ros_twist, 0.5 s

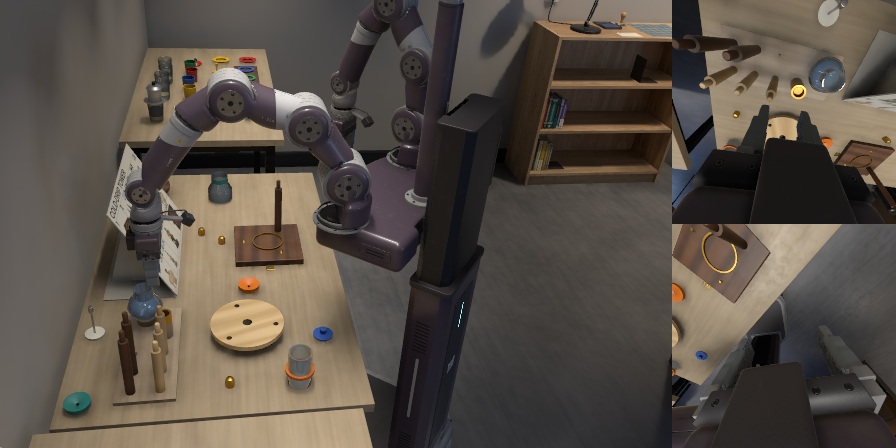R 289 -210 292, 0 0 -100, 5 -100 0, 94. L 387 462 224, -1 -1 -100, 66 -75 0, 42. Base. Camera -521 1299 1103, 40 -75 -52, -86 -50 6

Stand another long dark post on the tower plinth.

right_twist: {linear: {x: 0.000, y: 0.001, z: 0.000}, angular: {x: 0.00, y: 0.00, z: 0.00}}
right_gripper: {position: 0.094}
left_twist: {linear: {x: -0.018, y: 0.185, z: -0.004}, angular: {x: 0.00, y: 0.00, z: 1.33}}
left_gripper: {position: 0.042}
cmd_vel: {linear: {x: 0.000, y: 0.000}, angular: {z: 0.000}}
